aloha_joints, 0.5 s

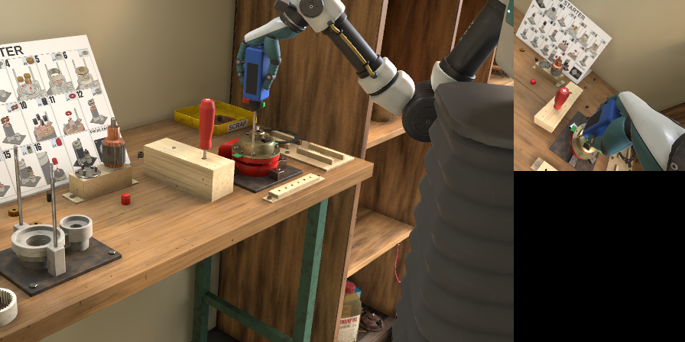R joints 16 9 118 -4 -99 26, 469 -297 220, 3 7 -100, 90 -44 0, 36, tips 16 24 124, 21 74 125, 3 75 125, -12 73 122, -28 72 109. Torso joints 452. Base. Camera 335 988 557, 9 -92 -38, -99 -12 7
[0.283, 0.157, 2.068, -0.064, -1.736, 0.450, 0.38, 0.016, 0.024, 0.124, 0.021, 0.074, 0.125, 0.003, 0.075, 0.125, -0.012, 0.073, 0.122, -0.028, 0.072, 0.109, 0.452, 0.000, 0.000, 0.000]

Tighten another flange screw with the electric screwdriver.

[0.287, 0.148, 2.074, -0.077, -1.748, 0.451, 0.22, 0.016, 0.058, 0.111, 0.021, 0.058, 0.121, 0.004, 0.065, 0.123, -0.012, 0.067, 0.121, -0.028, 0.072, 0.109, 0.452, 0.000, 0.000, 0.000]
